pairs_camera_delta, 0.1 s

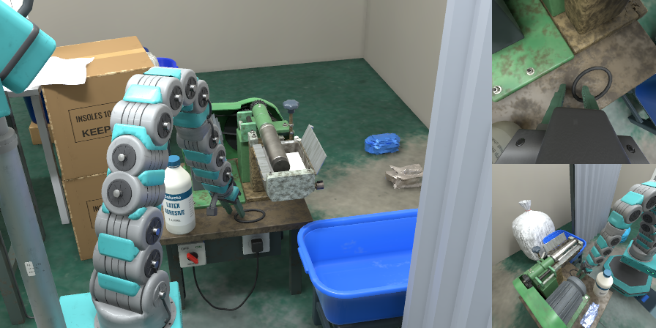R -32 145 1753, 25 54 81, 89 21 -41, 32. Camera 1401, -4 -86 -51

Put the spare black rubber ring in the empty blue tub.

position x=+1 y=+3 z=+4 rotation rx=+0.2 ry=+0.0 rz=-0.1
